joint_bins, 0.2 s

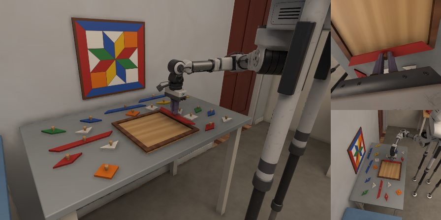R joints 47 80 -97 126 -103 91 -10, 609 108 67, 0 -1 -100, 100 -1 0, 12. Torso joints 646. Base. Camera -56 736 449, 70 -60 -38, -64 -77 3

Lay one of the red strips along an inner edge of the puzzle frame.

126 126 124 126 124 125 129 0 128 128 128 128
